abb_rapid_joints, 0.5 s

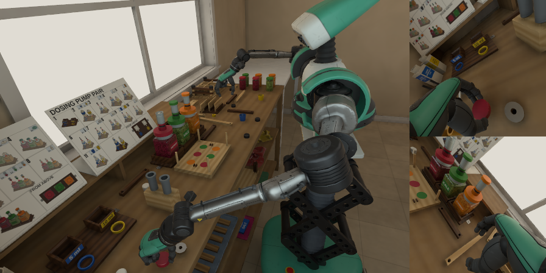R joints 35 87 -24 121 78 -64 23, 453 -325 211, 0 -1 -100, 98 21 -1, 54, tips 15 12 124, 23 81 125, 7 82 125, -10 40 66, -21 39 60. L joints 89 82 -108 73 109 -32 -19, 492 574 39, 0 0 -100, -100 0 0, 36, tips 15 -18 124, 24 -69 126, 6 -70 125, -9 -40 61, -21 -39 55. Torso joints 309. Base. Camera 197 955 670, 27 -83 -48, -96 -25 -10
T_ROB_R: MoveAbsJ [35.0,86.9,-23.8,121.5,77.5,-64.0,22.8], vmax, fine, tool0;
T_ROB_R: g_MoveTo 54.2;
T_ROB_R: Set_thumb [14.8,12.2,124.3];
T_ROB_R: Set_index [23.4,81.3,125.4];
T_ROB_R: Set_middle [6.6,81.5,125.2];
T_ROB_R: Set_ring [-9.8,40.1,65.8];
T_ROB_R: Set_little [-21.4,38.6,59.6];
T_ROB_L: MoveAbsJ [88.7,82.4,-108.1,73.1,108.7,-32.2,-18.9], vmax, fine, tool0;
T_ROB_L: g_MoveTo 36.0;
T_ROB_L: Set_thumb [14.5,-18.2,124.0];
T_ROB_L: Set_index [23.9,-68.9,125.6];
T_ROB_L: Set_middle [6.0,-69.6,125.0];
T_ROB_L: Set_ring [-9.5,-39.8,60.5];
T_ROB_L: Set_little [-21.0,-39.4,55.0];
Set_torso [308.8];
Set_base [0.0,0.0,0.0];

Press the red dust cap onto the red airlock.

T_ROB_R: MoveAbsJ [35.1,86.7,-23.8,121.4,77.5,-64.0,22.7], vmax, fine, tool0;
T_ROB_R: g_MoveTo 54.4;
T_ROB_R: Set_thumb [14.7,11.8,124.4];
T_ROB_R: Set_index [23.4,81.5,125.4];
T_ROB_R: Set_middle [6.6,81.7,125.2];
T_ROB_R: Set_ring [-9.8,40.0,65.8];
T_ROB_R: Set_little [-21.0,39.1,59.3];
T_ROB_L: MoveAbsJ [98.1,85.3,-98.0,80.0,96.3,-50.6,-8.1], vmax, fine, tool0;
T_ROB_L: g_MoveTo 21.5;
T_ROB_L: Set_thumb [16.8,-44.4,117.2];
T_ROB_L: Set_index [21.7,-54.9,122.1];
T_ROB_L: Set_middle [5.8,-57.2,120.8];
T_ROB_L: Set_ring [-9.5,-40.8,57.6];
T_ROB_L: Set_little [-21.1,-40.4,52.4];
Set_base [0.1,0.1,0.0];
